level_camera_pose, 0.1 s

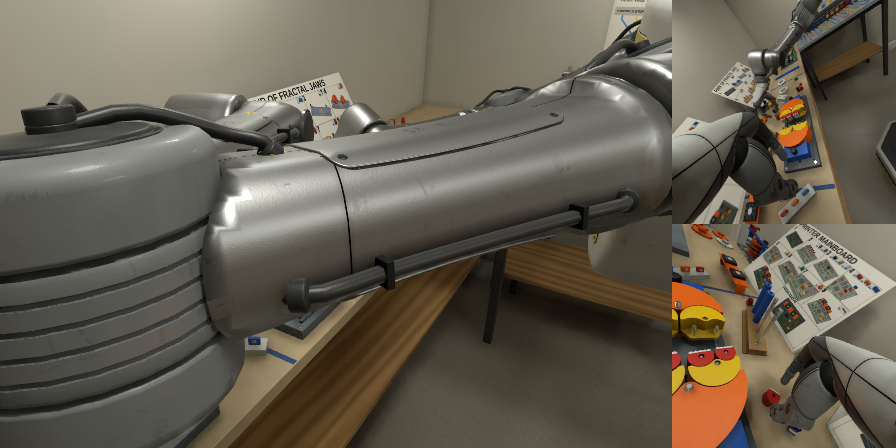R -55 482 952, 0 100 0, -100 0 -9, 18, tips 15 27 134, 16 75 135, 7 47 80, -11 43 71. L -93 349 595, 0 100 0, -19 0 -98, 18, tips 15 -27 134, 16 -75 136, 7 -47 80, -11 -44 71. Base. Camera 533, 0 45 89, 100 0 0
R486621488500600500400500491018t500500500i500500500m500500500r500500500 L477587399500600500481500402018t500500500i500500500m500500500r500500500 B500500500

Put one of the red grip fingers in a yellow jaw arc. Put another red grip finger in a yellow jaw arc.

R486622488500600500400500490017i500499500
